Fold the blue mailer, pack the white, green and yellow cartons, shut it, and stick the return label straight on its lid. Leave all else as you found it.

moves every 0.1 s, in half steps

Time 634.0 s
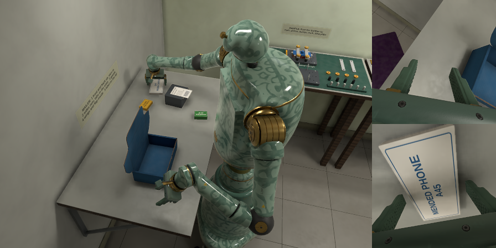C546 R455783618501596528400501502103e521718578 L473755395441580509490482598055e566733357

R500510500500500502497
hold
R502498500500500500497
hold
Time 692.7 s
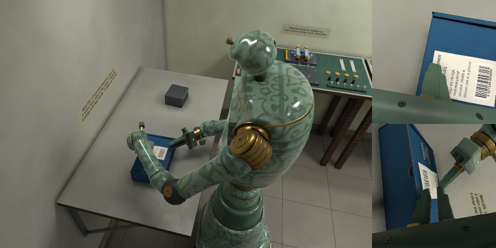C546 R483764469410518461479402503012e600744504 L451767468499585552597514478000e490723376

R519474570 L527494490e511510494
R514466575 L534508489
R508462578 L519522494
R505460581 L502526498
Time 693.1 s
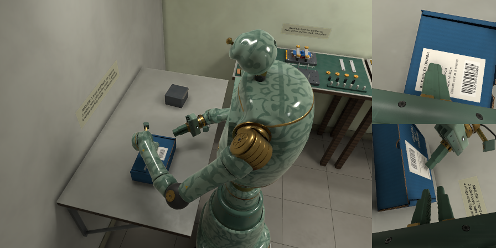C546 R487757485410518461479402503012e605740519 L457767467499585552597515478000e492725373

R504458579
R505466560 L496508499
R498484529 L496496499
R495496503 L507492496
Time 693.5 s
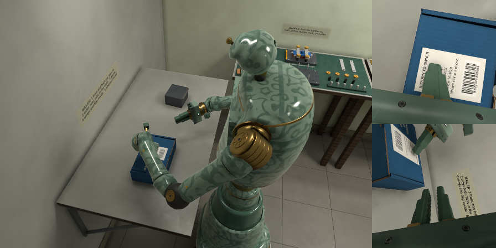C546 R489750498410518461479402503012e606734532 L457767467499585552597514478000e492725373

L529494492
L534510489
L519522494
L502524498
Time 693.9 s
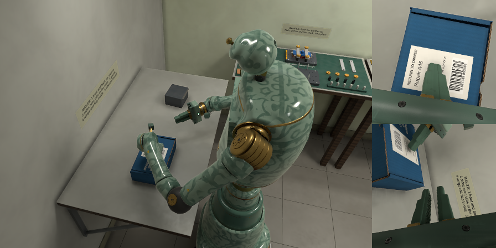C546 R489750497410518461479402503012e606734532 L462767465499585552597514478000e494726370

L496516499
L498508498
L498496498
L507492496
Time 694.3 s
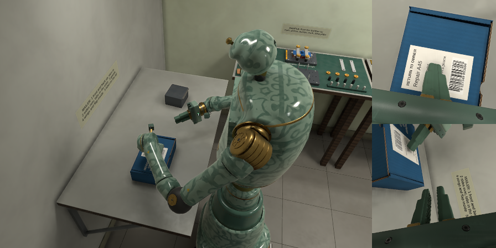C546 R489750498410518461479402503012e606734532 L462767465499585552597514478000e494726370

L527494492
L535510491
L519522494
L502524498
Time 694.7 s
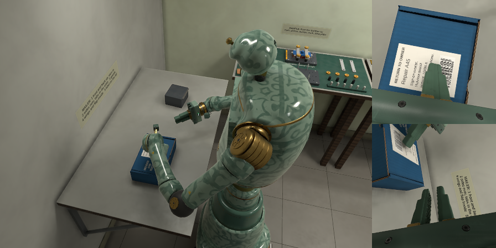C546 R489750497410518461479402503012e606734532 L468767464499585552597514478000e496727367

hold
L496508499
L496496499
L507492496
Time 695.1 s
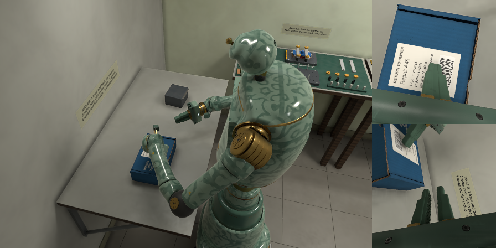C546 R489750498410518461479402503012e606734532 L468767464499585552597514478000e496727367

L527494492
L534508489
L519522492
L502526498
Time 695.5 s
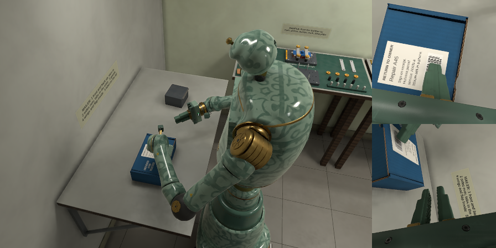C546 R489750497410518461479402503012e606734532 L473767463499585552597514478000e498728364

hold
hold
hold
R495502497500500500528 L496494499
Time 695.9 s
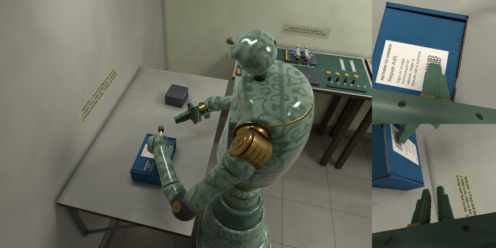C546 R489750497410518461479402503015e606734532 L473768463499585552597514478000e498728364

L494472493500500498540
L486458470
L475462442e491480469
L464468416500502500500
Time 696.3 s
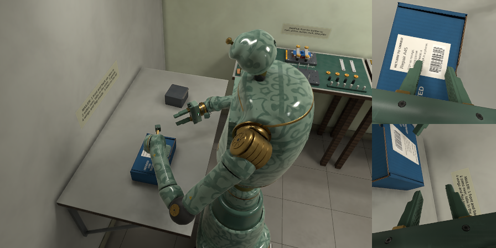C546 R489750498410518461479402503040e606734532 L470759455499585552597514478040e496725359

R495500495 L459472400
L455474393
L457474395
L457476395
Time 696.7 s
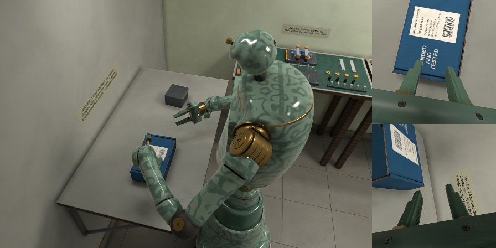C546 R489750498410518461479402503040e606734532 L462753434499585552596514478040e498717343

L459478402
L472488436
L488498474
hold
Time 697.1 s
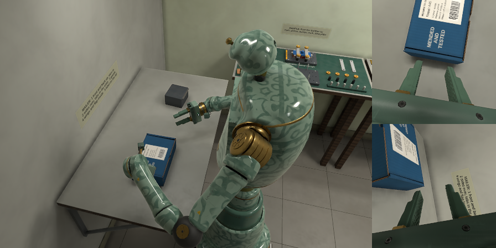C546 R489750498410518461479402503040e606734532 L458750423500585552596514478040e500711334

hold
hold
hold
R497500495
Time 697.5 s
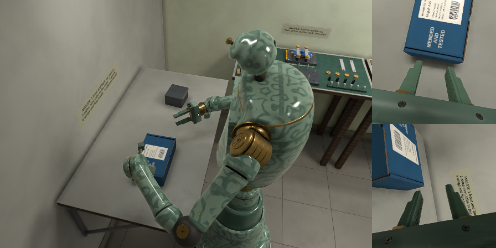C546 R489750498410518461479402503040e606734532 L458750423500585552596514478040e500711334

Re510480527
L497504496
hold
hold
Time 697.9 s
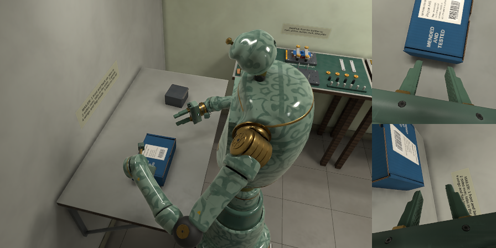C546 R489750497410518461479402503040e606734531 L458750423500585552596514478040e500711334

hold
hold
hold
hold
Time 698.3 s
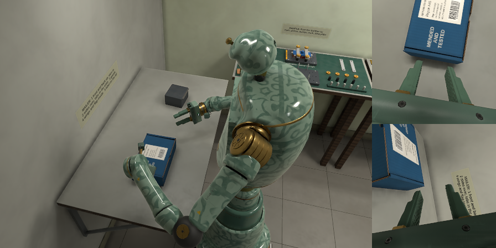C546 R489750498410518461479402503040e606734531 L458750423500585552596514478040e500711334

hold
hold
hold
hold
